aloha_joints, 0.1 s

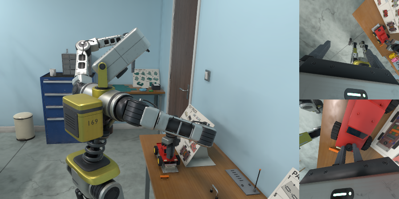R joints 66 42 -89 112 -112 82 160, 375 -146 90, 0 0 -100, 100 1 0, 22. L joints -23 140 40 79 134 -103 22, 421 313 518, 0 0 -100, 0 -100 0, 110. Torso joints 464. Base. Camera -478 -829 721, 67 69 -27, 72 -69 4
[-0.403, 2.449, 0.701, 1.373, 2.339, -1.789, 0.380, 1.00, 1.156, 0.740, -1.559, 1.950, -1.955, 1.440, 2.793, 0.20, 0.464, 0.000, 0.000, 0.000]

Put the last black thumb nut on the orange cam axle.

[-0.404, 2.450, 0.702, 1.371, 2.340, -1.790, 0.379, 1.00, 1.158, 0.740, -1.563, 1.948, -1.955, 1.436, 2.758, 0.29, 0.464, 0.000, 0.000, 0.000]
